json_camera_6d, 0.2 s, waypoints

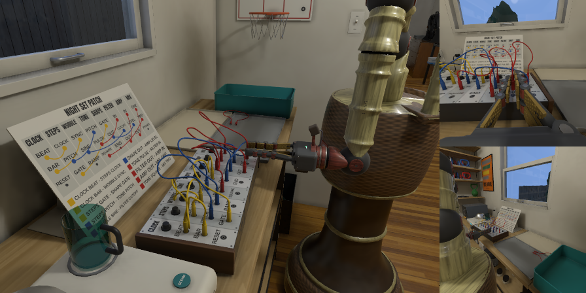R 94 11 862, -97 -10 21, 23 -42 88, 8. Base. Camera 1318, 0 -91 -42
{"arm": {"position": [0.094, 0.011, 0.862], "rotation": [-0.004, -0.901, -0.435, 0.233, -0.424, 0.876], "gripper": 0.008}, "base": [0.000, 0.000, 0.000]}

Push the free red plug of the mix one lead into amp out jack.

{"arm": {"position": [0.095, 0.017, 0.864], "rotation": [-0.004, -0.901, -0.434, 0.232, -0.423, 0.876], "gripper": 0.000}, "base": [0.000, 0.000, 0.000]}
